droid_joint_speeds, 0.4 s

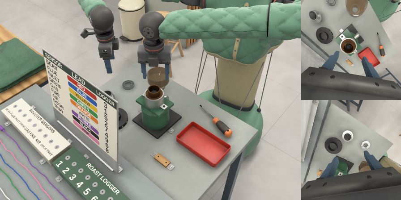R joints 107 60 -93 116 102 -96 -66, 671 -305 217, 0 0 -100, -84 -54 0, 78. L joints 123 20 -107 103 -61 79 -77, 680 -75 263, 0 1 -100, -46 89 1, 70. Torso joints 513. Camera 1343 393 989, -55 -42 -72, -56 83 -5

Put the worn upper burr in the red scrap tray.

[0.01, 0.00, 0.01, 0.01, 0.01, -0.01, 0.01, 0.29, -0.05, -0.04, -0.05, 0.02, -0.06, -0.09, 0.11, 0.36, 0.000]
